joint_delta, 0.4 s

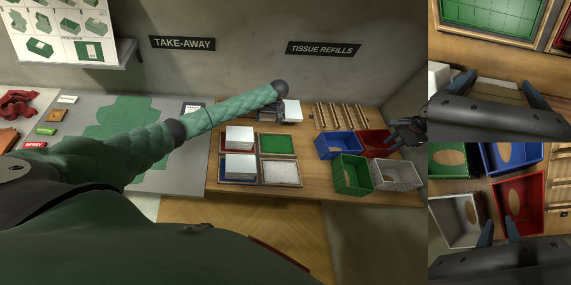R joints 25 48 -22 86 52 -95 82, 763 -571 121, 0 0 -100, 94 34 0, 26. L joints 43 9 -55 72 38 -92 59, 821 -57 31, 0 0 -100, -22 98 -1, 102. Torso joints 930. Base. Camera 131 15 824, 50 17 -85, 30 -95 -1

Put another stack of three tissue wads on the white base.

R500500500501500500500500 L531481511424506522458500 B500500500
